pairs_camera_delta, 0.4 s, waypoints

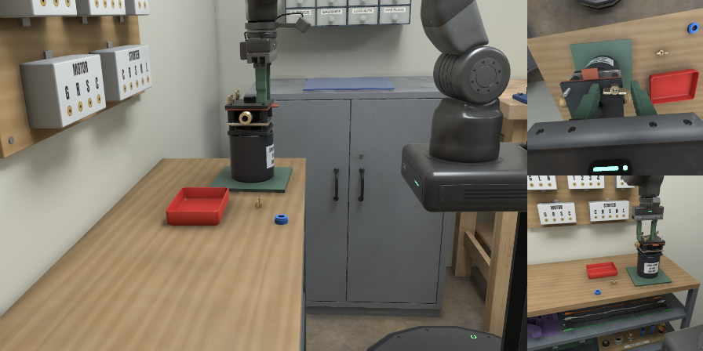R 0 -171 1109, 3 96 29, -15 29 -94, 44. Camera 370, -3 -95 -30

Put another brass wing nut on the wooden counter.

position x=-1 y=+0 z=+0 grip=-5
